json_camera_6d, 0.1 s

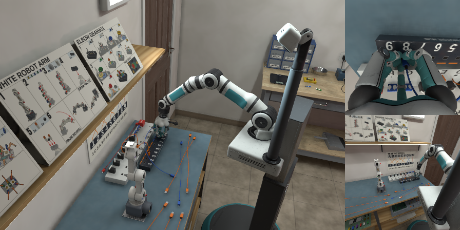R -86 136 2087, -14 85 50, -91 9 -41, 17, tips 0 -14 144, 11 -4 143, 14 11 146, -13 11 145, -10 -3 143. Base. Camera 1289, 5 -85 -53
{"arm": {"position": [-0.086, 0.136, 2.087], "rotation": [0.399, 0.512, -0.761, -0.906, 0.094, -0.412], "gripper": 0.017, "thumb": [0.000, -0.014, 0.144], "index": [0.011, -0.004, 0.143], "middle": [0.014, 0.011, 0.146], "ring": [-0.013, 0.011, 0.145], "little": [-0.010, -0.003, 0.143]}, "base": [0.000, 0.000, 0.000]}

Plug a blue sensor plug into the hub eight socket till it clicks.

{"arm": {"position": [-0.085, 0.136, 2.087], "rotation": [0.399, 0.512, -0.761, -0.907, 0.095, -0.411], "gripper": 0.023, "thumb": [0.000, -0.020, 0.146], "index": [0.019, -0.006, 0.146], "middle": [0.013, 0.015, 0.147], "ring": [-0.012, 0.016, 0.146], "little": [-0.019, -0.006, 0.146]}, "base": [0.000, 0.000, 0.000]}
